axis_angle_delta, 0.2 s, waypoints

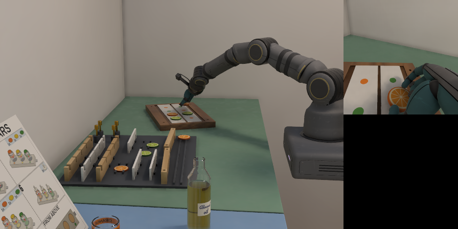R 563 -469 889, 54 -13 -83, -23 -97 1, 23, tips 13 15 90, 14 64 92, 5 37 55. Base. Camera 345 1515 1370, 13 -96 -25, -99 -13 -1

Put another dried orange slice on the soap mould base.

position: 0.0 0.1 -0.1; gripper: 1.9; thumb: 0.0 0.2 -0.1; index: 0.0 -0.3 -0.1; middle: 0.0 -0.1 0.1
base: 0.0 0.0 0.0
